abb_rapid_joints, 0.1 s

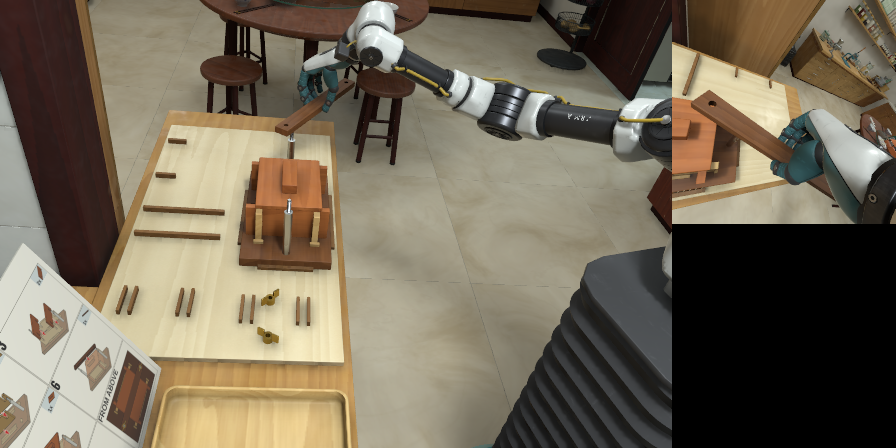R joints 32 64 74 39 -80 27, 445 -702 204, -1 0 -100, 71 -70 -1, 26, tips 16 25 125, 21 67 125, 4 67 125, -12 66 122, -27 63 109. Torso joints 393. Base. Camera 795 362 777, -29 -72 -63, -95 30 10
MoveAbsJ [31.7,63.6,74.0,38.8,-80.2,26.8], vmax, fine, tool0;
g_MoveTo 26.4;
Set_thumb [15.9,25.5,124.7];
Set_index [21.2,66.9,125.3];
Set_middle [3.6,66.9,125.3];
Set_ring [-12.0,66.3,121.6];
Set_little [-27.0,63.2,109.1];
Set_torso [392.8];
Set_base [0.0,0.0,0.0];

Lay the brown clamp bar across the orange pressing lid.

MoveAbsJ [31.6,63.3,74.9,39.2,-80.4,26.3], vmax, fine, tool0;
g_MoveTo 11.4;
Set_thumb [16.0,32.5,123.4];
Set_index [21.1,63.7,124.7];
Set_middle [3.7,65.3,124.7];
Set_ring [-12.5,65.1,121.9];
Set_little [-27.1,63.1,109.1];
Set_base [0.0,-0.2,0.0];
